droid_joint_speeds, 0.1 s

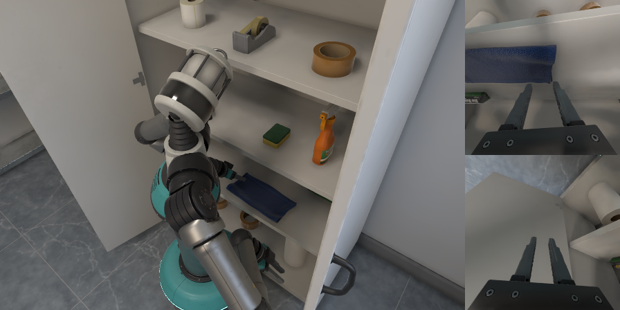R joints 34 46 -102 127 -6 -91 111, 264 -151 88, 55 -16 -82, 26 96 -2, 25. L joints -53 32 -3 123 -28 -50 89, 179 340 62, 53 37 -76, -66 75 -9, 44. Torso joints 12. Camera 94 -660 1170, 4 72 -70, 99 -10 -4

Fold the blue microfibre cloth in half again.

[0.00, 0.00, 0.00, 0.00, 0.00, 0.00, 0.00, 0.68, 0.09, -0.07, 0.04, -0.31, -0.03, 0.20, 0.09, 0.45, 0.000]
